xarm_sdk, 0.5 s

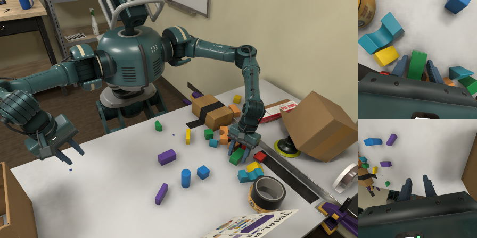R 448 -362 238, -5 31 -95, 16 -94 -31, 29. L 556 188 25, 7 -24 -97, -96 -29 0, 50. Base. Camera 999 -353 744, -67 41 -63, 52 85 0
right.set_servo_cartesian([447.9, -362.1, 237.8, -161.8, 0.0, 9.9])
right.set_gripper_position(227)
left.set_servo_cartesian([556.1, 187.9, 25.1, 180.0, -14.2, -73.3])
left.set_gripper_position(387)
base.move(0.0, 0.0, 0.0)

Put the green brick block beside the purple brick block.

right.set_servo_cartesian([447.9, -362.1, 237.9, -161.8, 0.0, 9.9])
left.set_servo_cartesian([556.4, 188.1, 24.8, 180.1, -14.2, -73.3])
left.set_gripper_position(47)
base.move(-0.1, 0.0, 0.0)
